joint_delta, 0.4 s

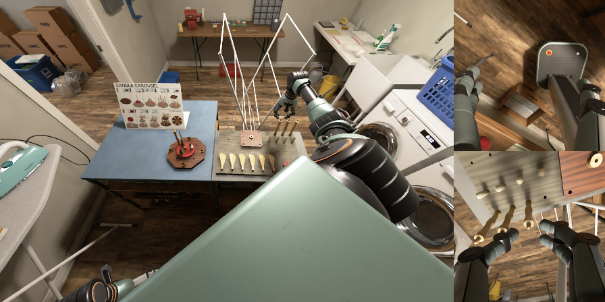R joints 24 56 52 47 -85 -66, 443 -707 993, 6 -8 -99, 82 57 0, 28, tips 0 -23 146, 12 22 147, -12 21 147. L joints -35 5 138 2 -102 92, 225 255 924, 0 4 -100, -3 -100 -4, 126, tips 0 75 145, 12 -74 147, -12 -74 147. Torso joints 846. Base. Camera 109 -46 1597, 45 -35 -82, -61 -79 0

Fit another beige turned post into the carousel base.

R503498492497504495499t500500500i500500500m500499500 B500500500
